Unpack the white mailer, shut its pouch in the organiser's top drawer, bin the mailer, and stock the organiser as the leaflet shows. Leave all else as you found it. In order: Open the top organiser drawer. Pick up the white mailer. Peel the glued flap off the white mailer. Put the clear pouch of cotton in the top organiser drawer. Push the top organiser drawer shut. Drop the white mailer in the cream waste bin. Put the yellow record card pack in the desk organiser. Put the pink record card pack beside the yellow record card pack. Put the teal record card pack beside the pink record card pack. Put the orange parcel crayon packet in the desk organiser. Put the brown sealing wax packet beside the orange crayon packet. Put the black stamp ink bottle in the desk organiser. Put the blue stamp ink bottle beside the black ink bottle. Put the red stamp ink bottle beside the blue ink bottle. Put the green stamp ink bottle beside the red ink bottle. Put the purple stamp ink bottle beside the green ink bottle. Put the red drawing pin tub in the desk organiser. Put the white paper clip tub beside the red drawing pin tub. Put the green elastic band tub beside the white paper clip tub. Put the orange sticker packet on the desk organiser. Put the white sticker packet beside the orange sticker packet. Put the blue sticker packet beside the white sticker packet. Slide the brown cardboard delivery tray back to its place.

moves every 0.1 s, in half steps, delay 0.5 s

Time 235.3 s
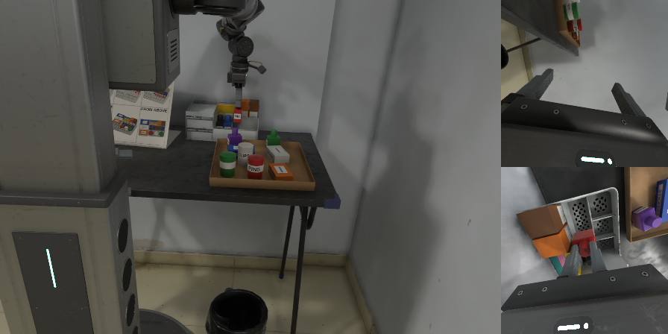C524 R494589590501600499496499400020e495499530 L438592439594509533519406471110e316577441

R494530498
R496520500
R498512499
hold
R500500500
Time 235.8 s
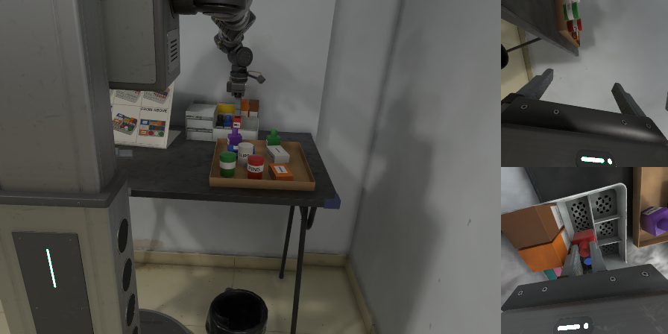C524 R494598591501600499496499400020e489508530 L438592439594509533519406471110e316577441

hold
hold
R500500500500500500506
hold
hold
hold
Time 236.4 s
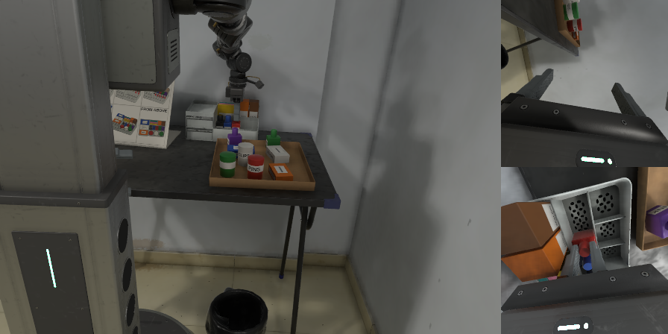C524 R493601590501600499496499400020e487512529 L438592439594509533519406471110e316577441

R500488500500506500500
R501468498500516500500
R503448492500532500500e541444507
R503432481499544502500e578424505
R507430459499552502509e621428493
R512442437500552500500e645450475
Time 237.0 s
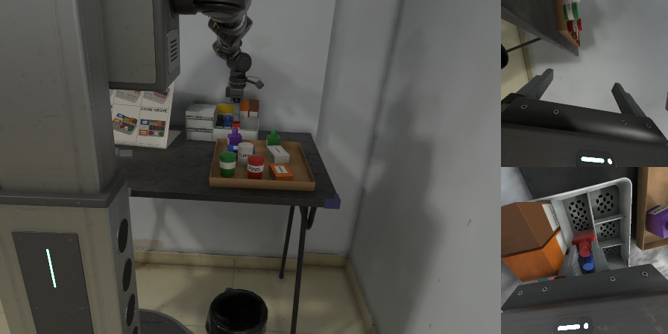C524 R493602590501600499496499400026e487512529 L438592439594509533519406471110e316577441

R521454423500552500512e644460465
R537470421500552500500e623466460
R552484424500554500500e608470455
R571496427500564500500e601468451
R585502431499572502500e596478448
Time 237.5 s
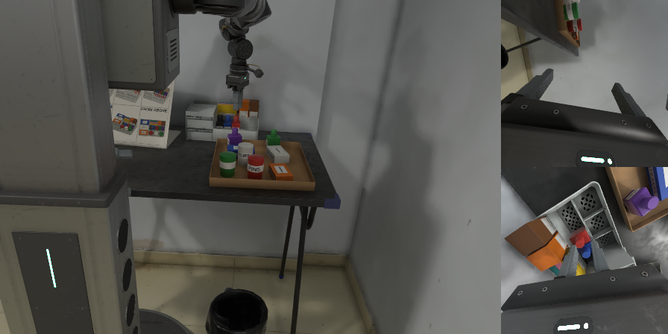C524 R494588585500600499464499407030e500500530 L437592439594509533519406471110e316577441

R593504436499578502500e589492443
R592510443497576501500 Le501500498
R579518451497564501500
R561526461499548502500
R542534475500528500500
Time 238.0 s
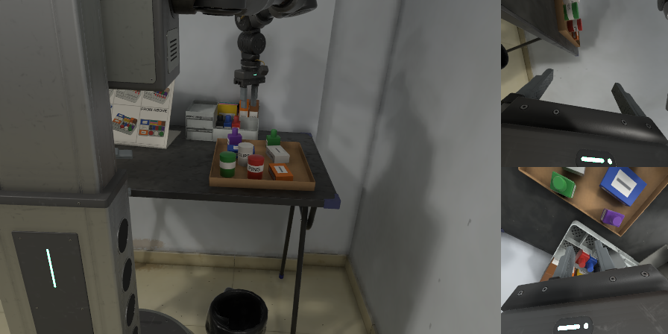C524 R506583568501600501425501434038e531491520 L438592439594509533519406471110e316577441

R528544482e512518489
R514532493
hold
hold
hold
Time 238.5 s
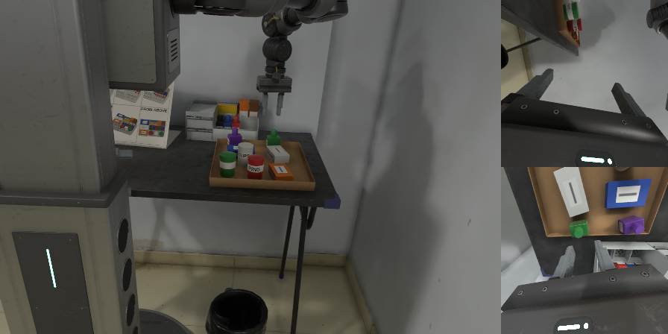C524 R525586556500600500402500482038e549493507 L438592439594509533519406471110e316577441

hold
R500504500
R498520499
R498538499
R498550499
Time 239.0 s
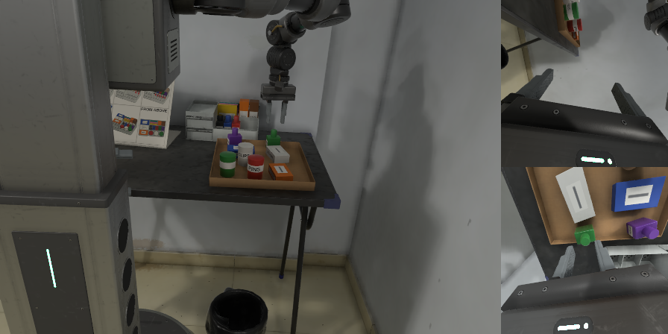C524 R528591554500600500401500484038e551495505 L438592439594509533519406471110e316577441

R498548499500502500497
R498530499
R500512500
R500500500502500501497
hold
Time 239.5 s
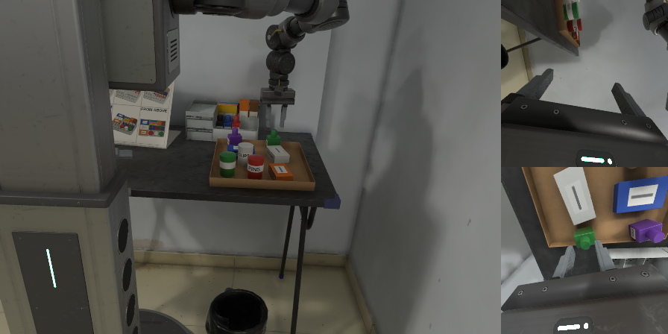C524 R528596554500600500401500484038e550497506 L438592439594509533519406471110e316577441

R501500498500500500497
R500500500
R500500500500500500497
hold
R500498500500500500497
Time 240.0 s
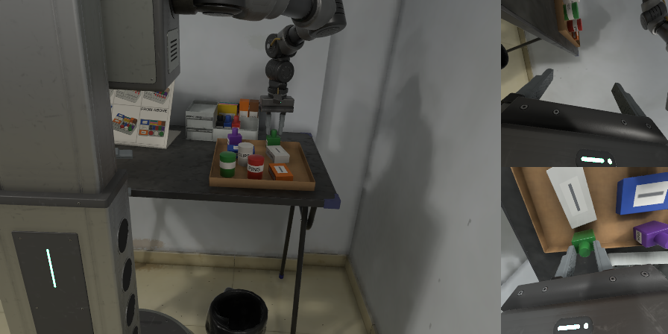C524 R527601554500600500401500485033e549501506 L438592439594509533519406471110e316577441

hold
R500500500500500500497
R500500500
R500500500500500500497
hold
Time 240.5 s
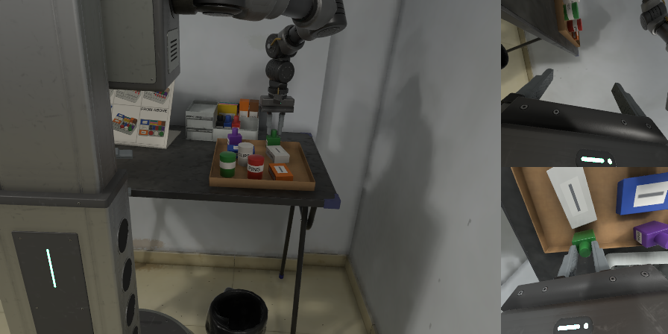C524 R527602554500600500401500485024e549502506 L438592439594509533519406471110e316577441

hold
R500496500
R500474500
R497448501
R492418502500498500500
R483406504500494500500e506442499
R467412507500474500500
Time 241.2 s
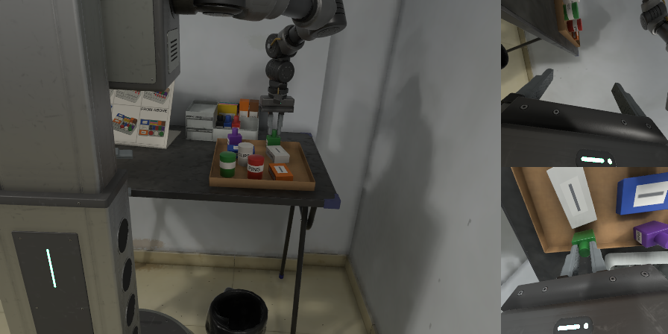C524 R527601554500600500401500485021e549501506 L438592439594509533519406471110e316577441

R451432513500454500500e477446521
R440462530498440499500e452460541
R440482549498436499500e439470551
R448496559500430500500e431482551
R459498564500428500500e432492546
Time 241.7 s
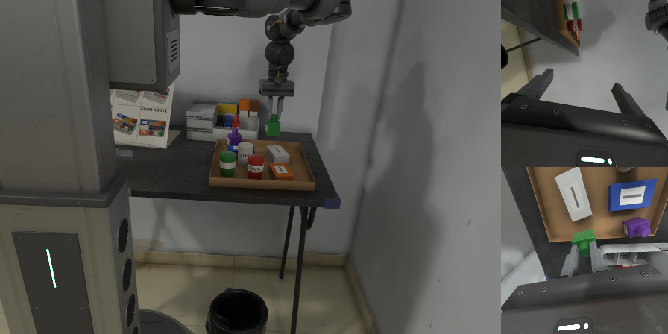C524 R525586554500600500402500482021e551494505 L438592439594509533519406471110e316577441

R467498569500424500500e425502547
R468498575500424500500e417504547
R470500576502424501500e412500543
R473500568502428501500e412504536
R479500555503436499500e427508529 Le500500500
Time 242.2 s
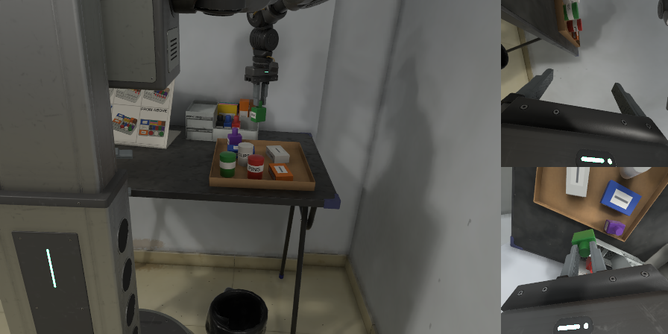C524 R512579564500600500424500434021e540485514 L438592439594509533519406471110e316576441

R485502542501446498500e435516523
R488506537501468498500e437526516
R487514535500486500500e433540519
R491510525
R495504511
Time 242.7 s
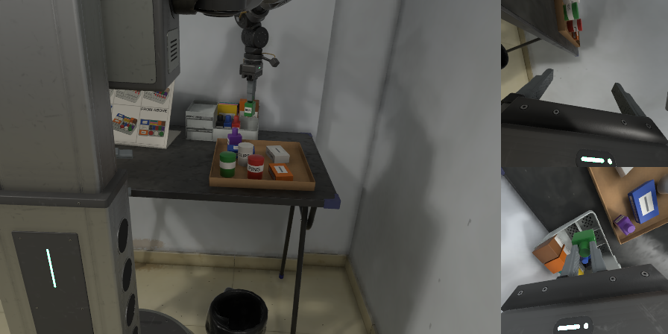C524 R505579581499600499477499403021e520485525 L438592439594509533519406471110e316577441

hold
hold
hold
R500510500503502499500
R502522501
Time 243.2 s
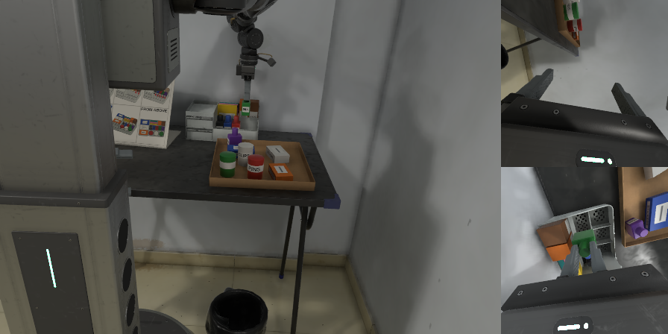C524 R502580589500600500497500400021e504492529 L438592439594509533519406471110e316576441

R503534499
R502538504
R500536507
R499534509
R500532507
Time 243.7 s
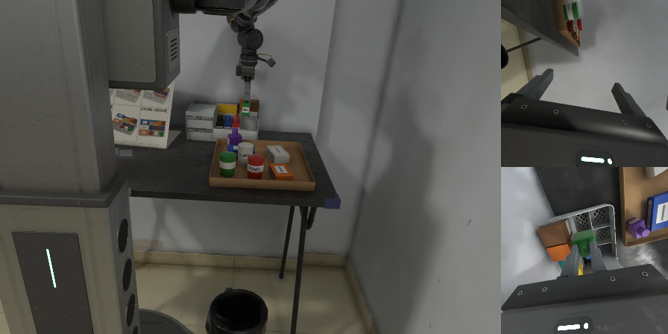C524 R502582589500600501496501400021e504492529 L438592439594509533519406471110e316576441

R499536502
R500538500
R496538500
R495534497
R492528497
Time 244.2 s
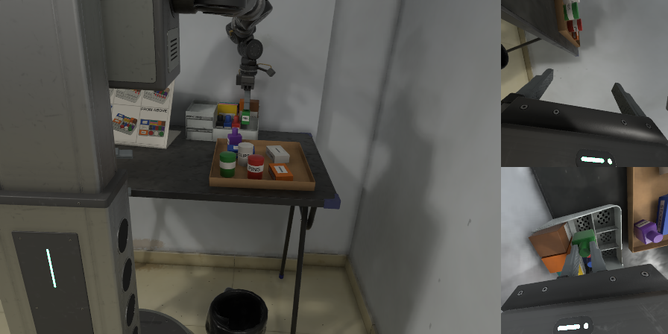C524 R502590591500600501496501400021e500499530 L438592439594509533519406471110e316576441

R497520498
R498512499
hold
R500502500
hold
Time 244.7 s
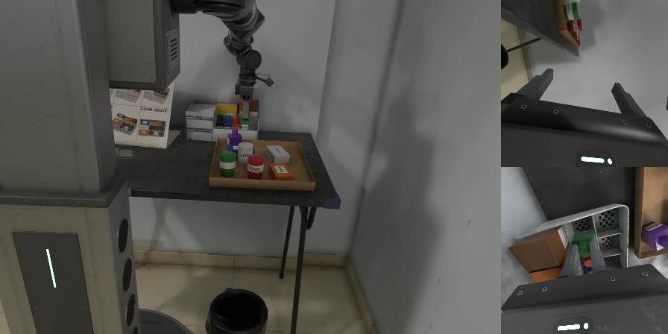C524 R502599590500600501496501400021e495508529 L438592439594509533519406471110e316576441

hold
hold
hold
R500500500500502500506
hold
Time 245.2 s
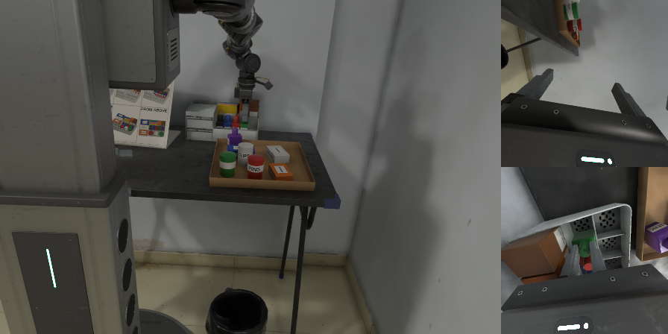C524 R501602590500600501496501400021e494511529 L438592439594509533519406471110e316576441

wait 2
R500496500
R500476500500510500500
R499452497500524500500
R498428492500542500500
R496416481499554502503
R493416462499566502500
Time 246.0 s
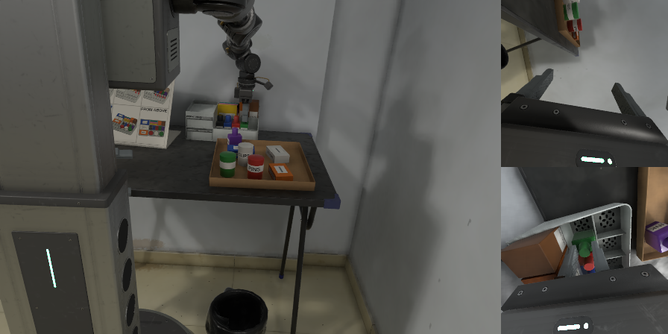C524 R501602590500600501495501400027e494511529 L438592439594509533519406471110e316576441

R490426441499574502506e616434475
R484452418500580500500e613444466 Le501502498
R479480400498580499504e595456464 Le502504501
R475508391497578501500e579480466
R477522392498576503500e566496469 Le501500503
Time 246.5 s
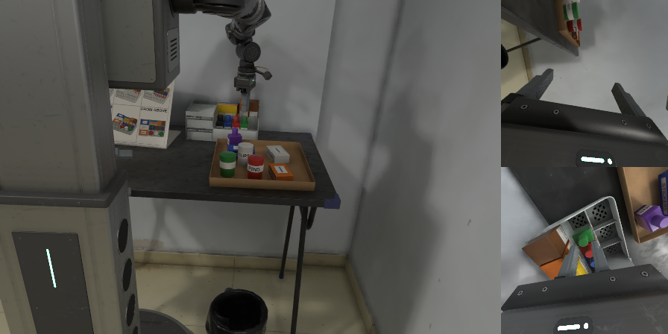C524 R501590589500600501471501404027e502501529 L438592439594509533519406471110e316576441

R480538406498564503500
R486544422496550502500
R489550447497528501500
R493550467
R495534482
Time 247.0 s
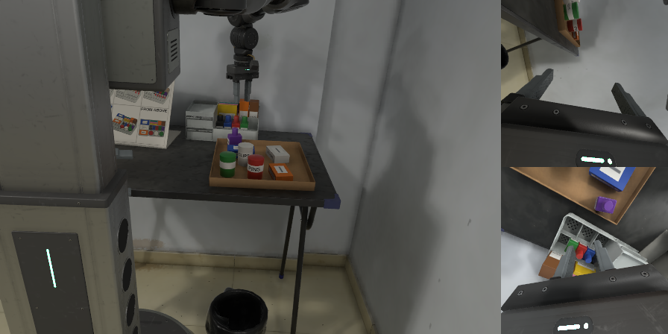C524 R497579570501600501419502441037e527489522 L438592439594509533519406471110e316577441

hold
R499502497
hold
hold
hold
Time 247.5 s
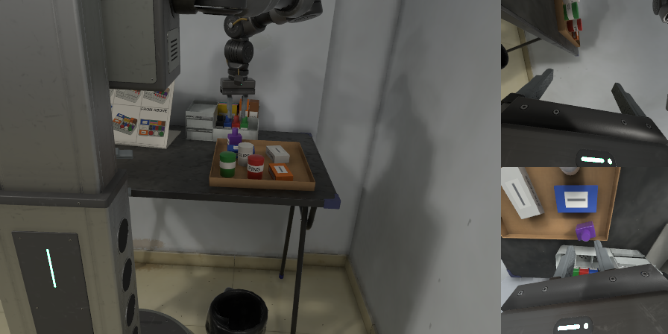C524 R493590553500600500404500473037e535495518 L438592439594509533519406471110e316577441

R500520500
R500540500
R501552498
R500546500500502500497
R500530500
hold
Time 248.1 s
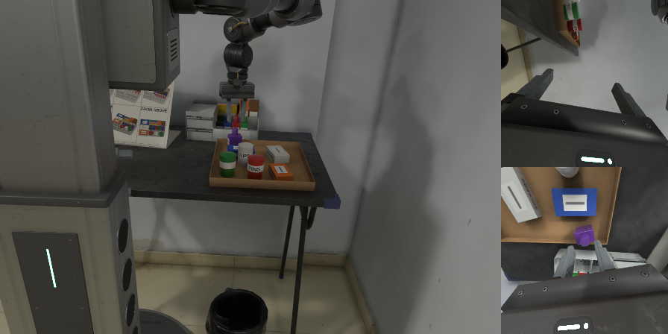C524 R493591552500600500404500473037e535496517 L438592439594509533519406471110e316577441

R500500500502498501497
hold
R500500500500500500497
hold
R498500499500500500497
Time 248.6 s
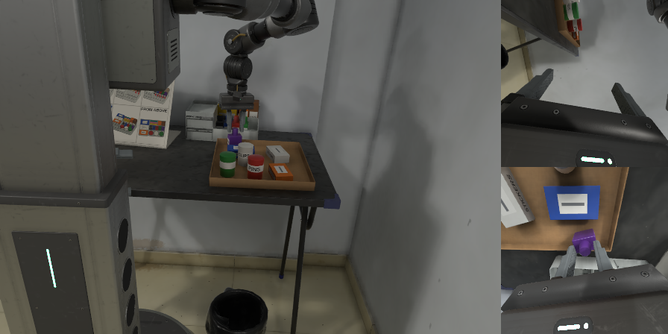C524 R493601552500600500403500474034e533503518 L438592439594509533519406471110e316577441

hold
R500500500500500500497
hold
R500500500500500500497
hold
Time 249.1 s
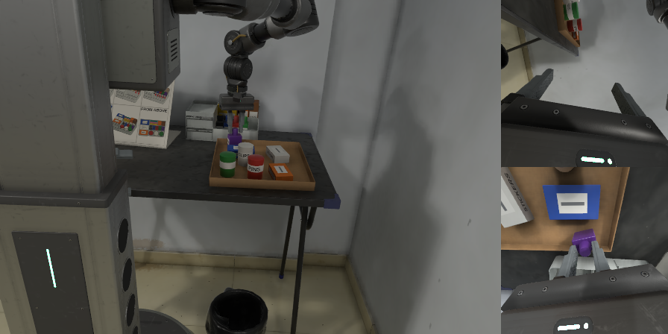C524 R493601552500600500404500474028e533503518 L438592439594509533519406471110e316577441

hold
R500496500500498500500
R500480500500490500500
R500460500500478500500e503466502
R502440501500462500500
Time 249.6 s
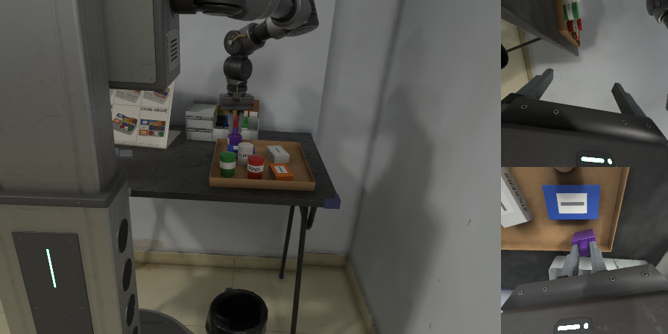C524 R493601552500600500404500474021e533503518 L438592439594509533519406471110e316577441

R504426500500450500500
R509420504500448500500
R518420509500450500500
R533440533500454500500
R548464555498454499500
R548484574498448499500
